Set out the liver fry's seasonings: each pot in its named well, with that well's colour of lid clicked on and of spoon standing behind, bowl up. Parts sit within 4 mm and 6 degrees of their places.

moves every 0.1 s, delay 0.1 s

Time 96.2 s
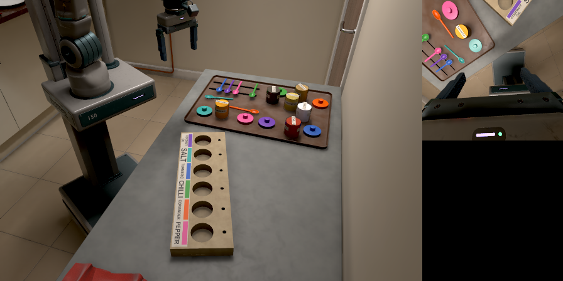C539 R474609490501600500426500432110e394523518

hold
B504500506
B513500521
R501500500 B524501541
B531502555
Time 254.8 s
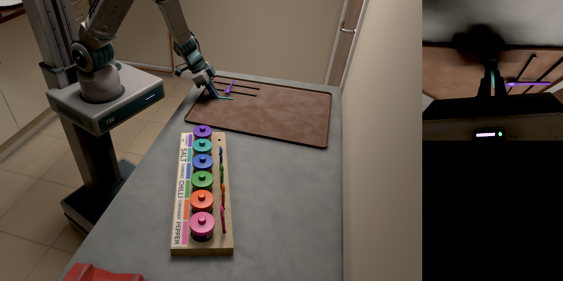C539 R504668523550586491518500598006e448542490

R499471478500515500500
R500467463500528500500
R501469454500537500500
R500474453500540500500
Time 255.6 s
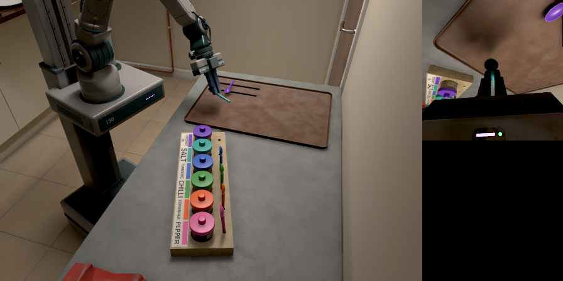C539 R505648494526587457586499551006e435533495

R499487463508540502500
R500488466515538503500
R500489468520536501500
R500489469522534498500
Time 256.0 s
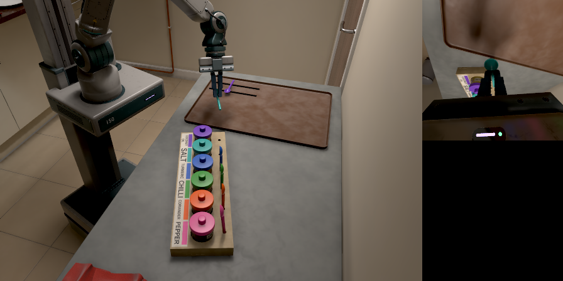C539 R504643481502592460600499504006e436535489

R500489470524533494500
R500490471525532491500
R500490471524532488500e473503468
R500490471523531485500e468503470
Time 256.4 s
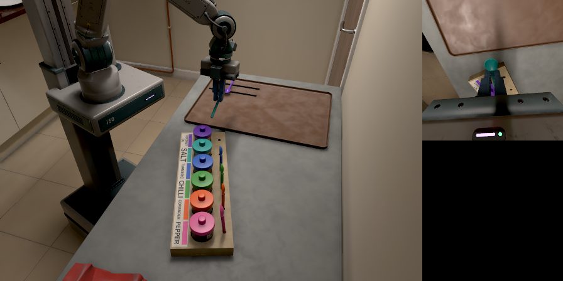C539 R504639467499600497588499453006e427537474

R500490471522530482500
R501490470521529479500
R501490470519529477500
R501491468517529475500
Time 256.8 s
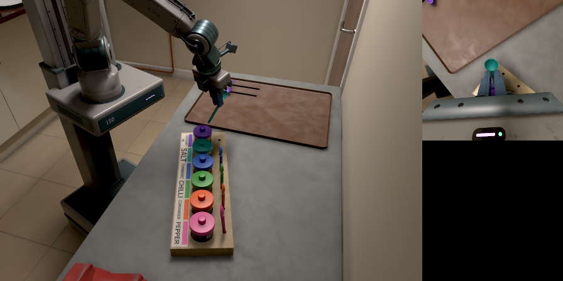C539 R504634455530593521561499421006e411538464

R500493467514528473500
R500495464511528472500
R500501461508527471500
R500506460506526473500
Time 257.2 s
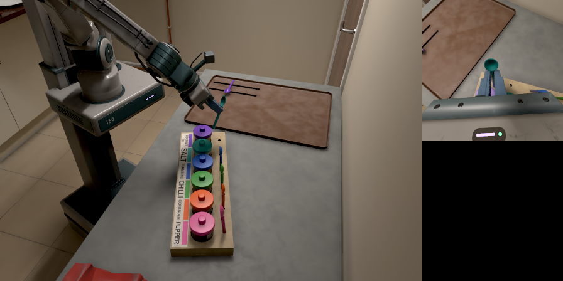C539 R504632441569570517525499403006e389548450

R500512469503519480500
R500516483501512488500
R501513495
hold
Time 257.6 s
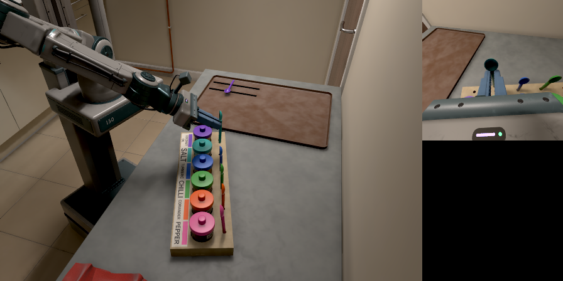C539 R504637430587550501501500400006e376568436

R500501500
R501501501500500500500
hold
R500500500
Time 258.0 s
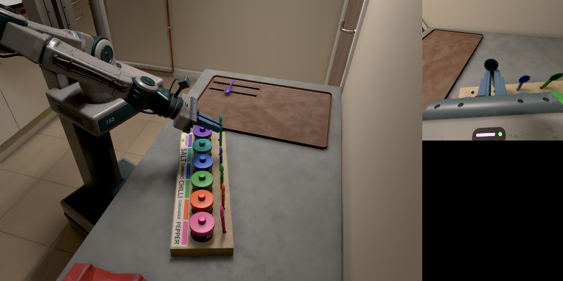C539 R504638430587550500500500400006e376568436

R500500500
R499506500
R499514500
R499519500
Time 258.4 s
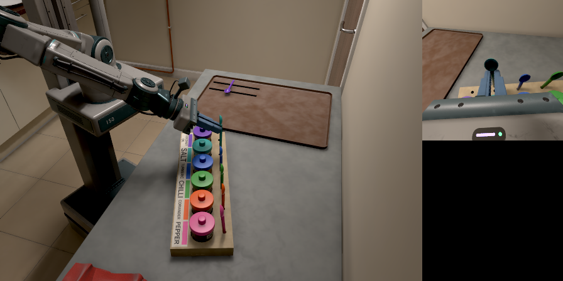C539 R504640430587550500500500400006e376570434

R500519500
R500518501
R500517501
R500515500
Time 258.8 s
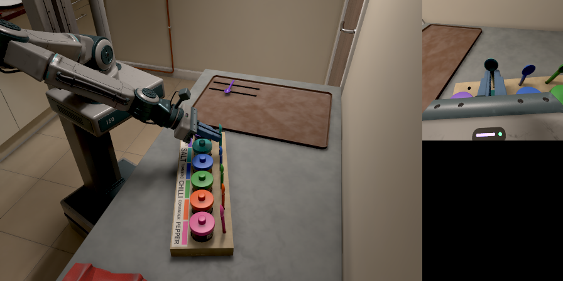C539 R504648430587550500501500400006e376577431

R500513500
R499509500
R499506500
hold
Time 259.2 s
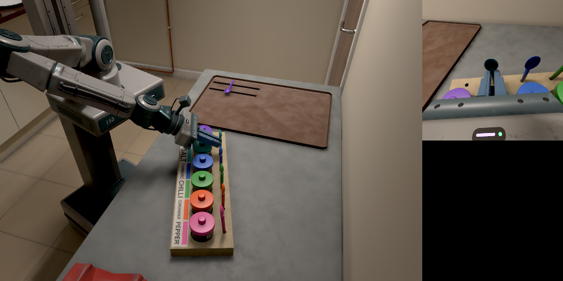C539 R504652430587550500500500400006e376580429

hold
hold
R501500500500500500514
hold
R500500500
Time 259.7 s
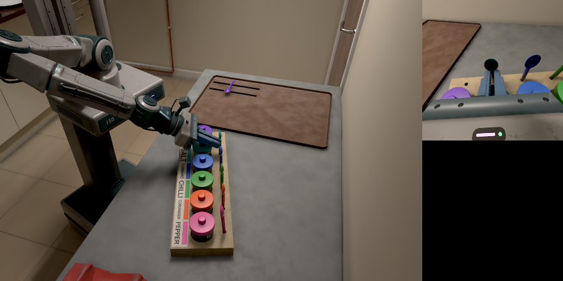C539 R504652430587550500500500400019e376581429

hold
R497497501
R491491500
R484484504500502503500
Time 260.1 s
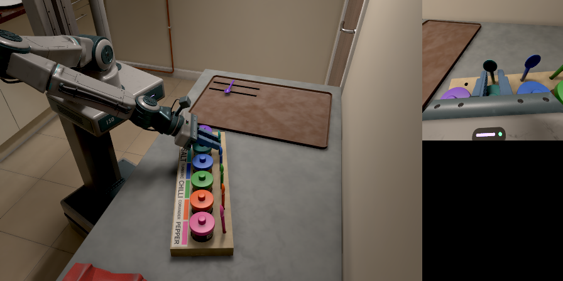C539 R503652430587550500501500400020e374579430

R481481513500505510500
R482481522500508516500
R489487523501509516500
R495494518502508514500
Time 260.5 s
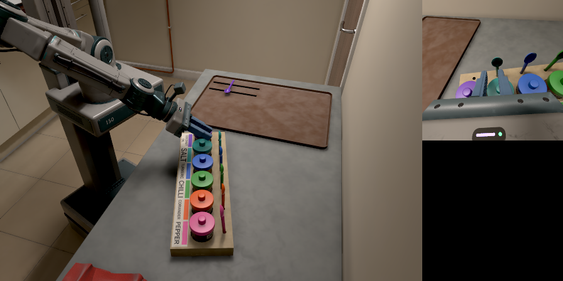C539 R496644436578562494493499400020e381553446

R499499515502506513500
R500500515502506513500
R500499516502506513500
R500499515502506513500
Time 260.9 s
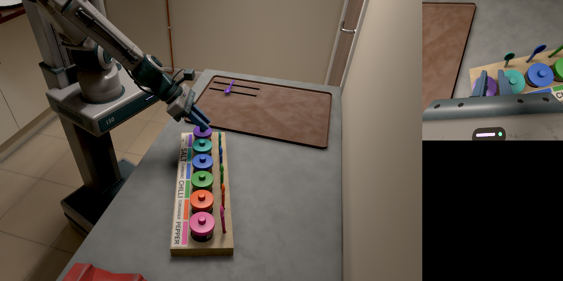C539 R496644443565575489483500401020e399536465

R501499513502505512500
R502499512502505510500
R501500509502505509500
R501500509502505509500
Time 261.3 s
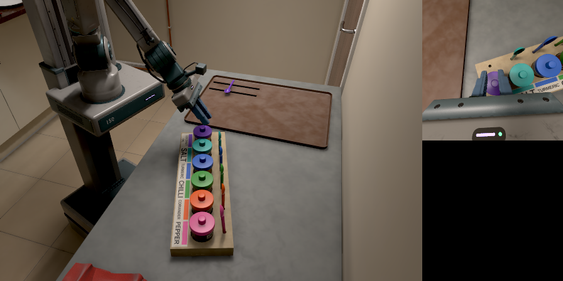C539 R496643448552584487476500403020e414529484

R501500510502505510500
R501500510502505510500
R500501510503505509500
R501501509503505509500
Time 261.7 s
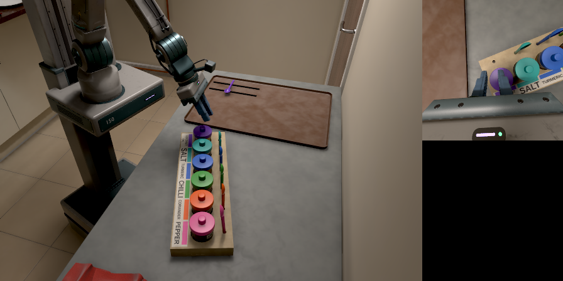C539 R497643452540591487469500405020e421528494

R503503516506508516500e519504506
R505503525510513524500
R507504531513517530500
R508504534516520532500
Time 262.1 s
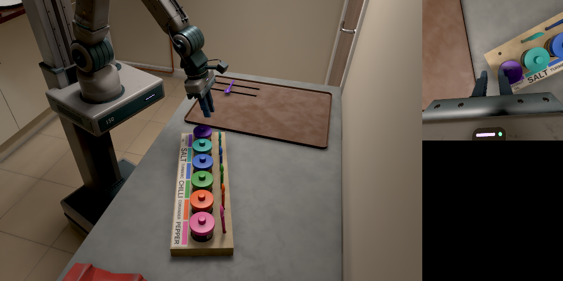C539 R498644458520598492459501409020e428530496

R508505535520521531500
R508505536522522529500
R508505538524522527500
R509505540526524524500
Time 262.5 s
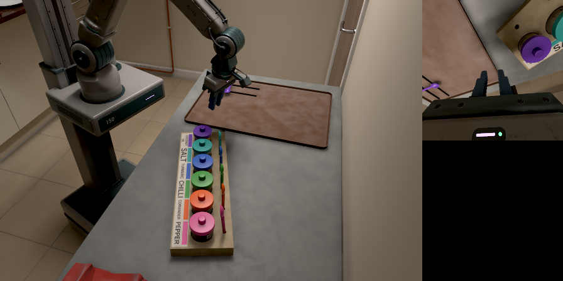C539 R502646474475594523432500427020e452544490

R509506543527526520500
R510506546526529516500
R511506552521532510500
R514507560512536504500
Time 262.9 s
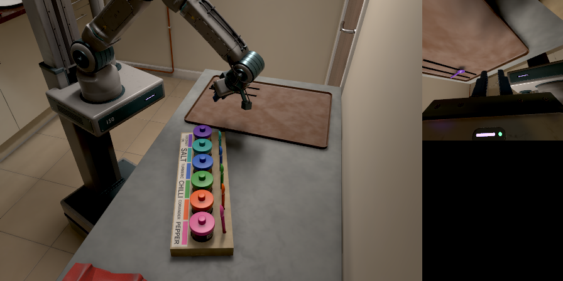C539 R506648492470571564410500457020e460555483

R515508566504538500500
R515509569500537499500
R515511566499533499500
R514512563499528500500
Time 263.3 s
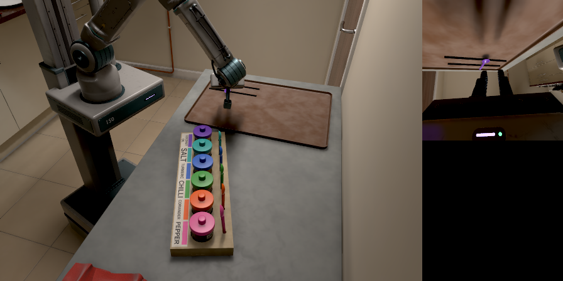C539 R513652518504565576400500506020e454546491

R511513553499521500500
R507512537499513500500
R504509519500506499500
R501505507500502499500
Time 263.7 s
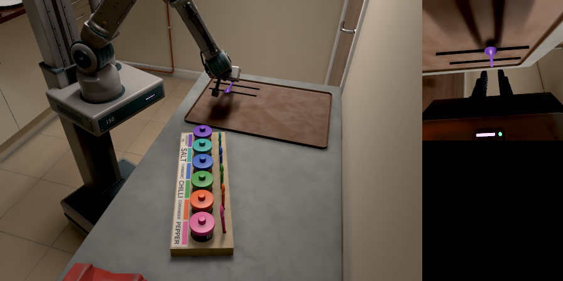C539 R517657537523566572405500531020e455545496

hold
hold
hold
hold
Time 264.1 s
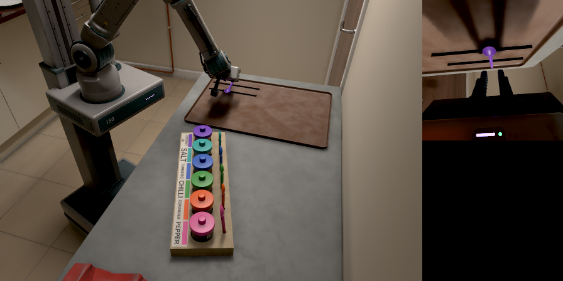C539 R517658538524565572405500532020e455546496

R500507500500501500500
R500514500500502500500
R500518499
R500516499
R500512500
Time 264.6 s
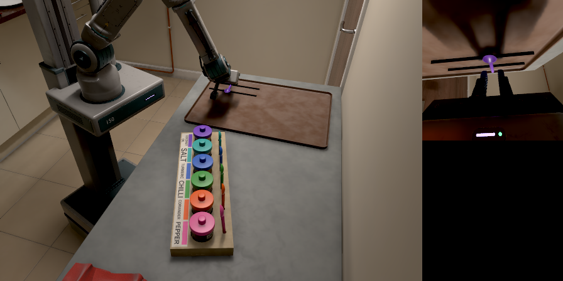C539 R517663538525565571406500533020e459549494

R500508500
R500504500
R500502500
R500501500
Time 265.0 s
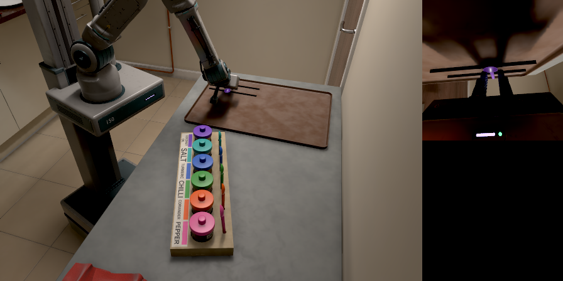C539 R517666538525565571406500533020e460551493

hold
R500500499500500500480
hold
hold
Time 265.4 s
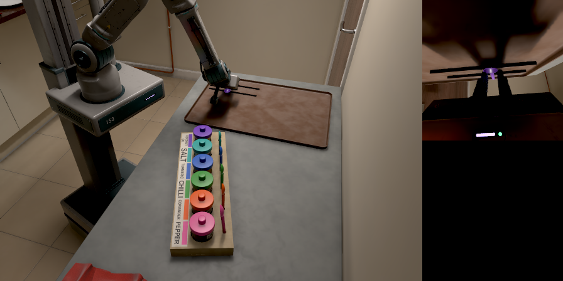C539 R517666538525565571406500533007e460551493

hold
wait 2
R500492499499500500500
R499483496497498501500
R497475484488492503500
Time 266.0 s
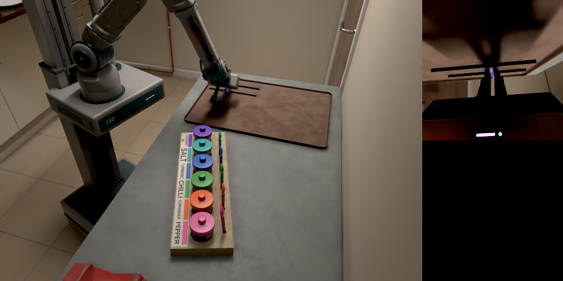C539 R517663537524567570405501532006e458548494

R495474470478485506500
R495477463470481506500
R495482462466479505500
R495487464465479503500
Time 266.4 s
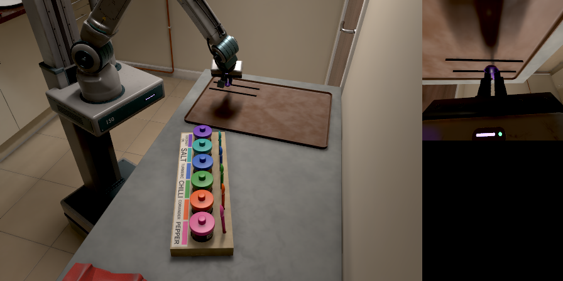C539 R515655526508586550401501513006e452541504

R496489465465479500500
R495490466465479497500
R496490467465478495500
R496491467467477493500
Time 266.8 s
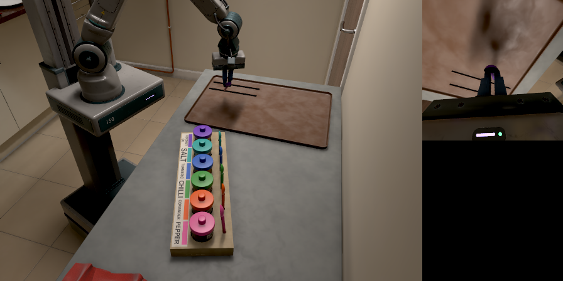C539 R513650511501600499402501479006e445536520

R496492467468476490500
R495492465470475487500
R495492466473475486500
R496493472480478488500
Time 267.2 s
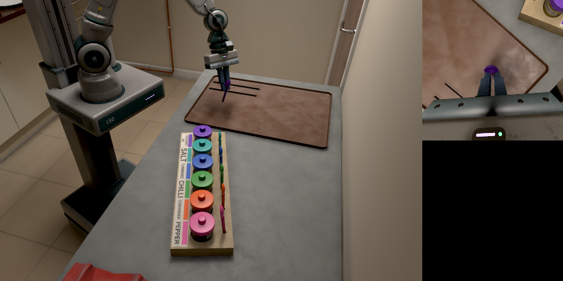C539 R512647497524590463415501448006e436532530

R497495478486483490500
R498495481490486492500
R498497482491486493500
R496495476493482494500
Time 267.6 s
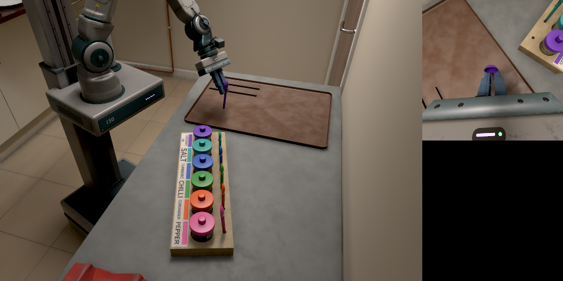C539 R511645489543579457429501430006e432533541

R494491466496474496500e511518535
R494487454498468497500e519508496
R494487445500466498500e526499460
R493488445500466499500e533501448
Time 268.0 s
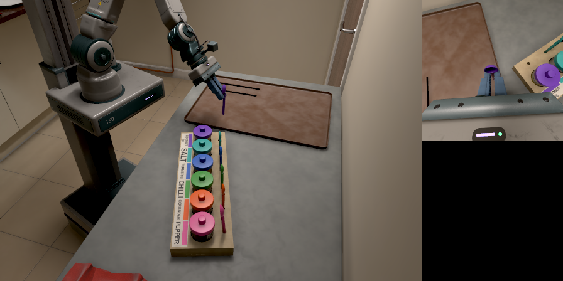C539 R508641472560576475463500407006e439538543

R492489445500469499500e535506443
R492491446501474500500e534510442
R494496457501483500500e521508450
R495500472501491500500e512505467
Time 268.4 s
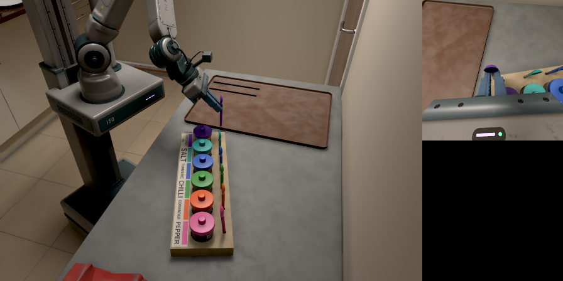C539 R505637451565576499498500400006e451540521

R498502488
hold
hold
hold
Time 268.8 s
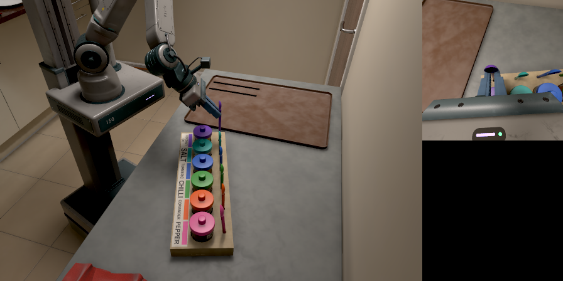C539 R504638448565576501501501400006e453541517

R499507500
R499515501
R499520501
R500520500
